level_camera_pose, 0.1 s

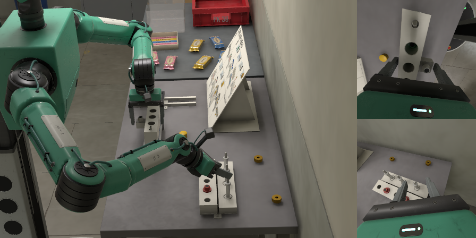R 80 1051 1476, 67 65 37, 48 0 -88, 50. L -168 1094 1865, 0 100 -1, -100 0 2, 96. Base. Camera 1195, -3 51 86, 100 5 0
R520763619567565537548500412050 L458774716500600499400500502096 B500500500

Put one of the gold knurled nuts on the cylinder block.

R533767620570566527536500407050 L458767717500600497400500500096
